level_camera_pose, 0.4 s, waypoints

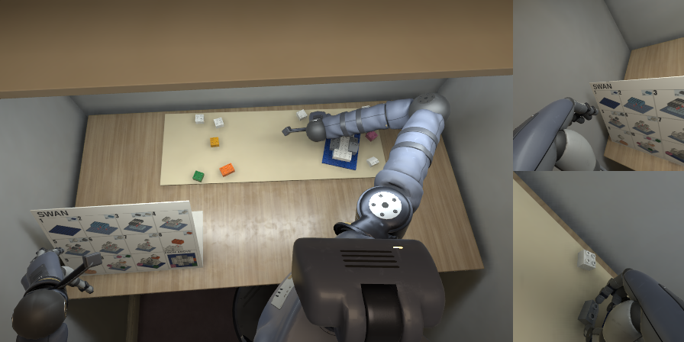R 247 1065 592, 25 97 -2, 6 0 100, 21, tips 15 22 124, 15 72 125, 6 44 74, -10 40 66, -21 39 60. L -402 758 59, 0 100 0, 74 0 -68, 96, tips 15 12 123, 21 -106 124, 4 -106 125, -13 -107 122, -28 -104 102. Camera 1098, 2 93 37, 100 -2 0
R562766398525597498506500600021t500500500i500500500m500500500r500500500l500500500 L399689265500600500574500432096t500500500i500500500m500500500r500500500l500500500

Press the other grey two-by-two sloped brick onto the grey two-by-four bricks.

R562767398525597499506500600014t501506499i501493499r500500499 L400689265
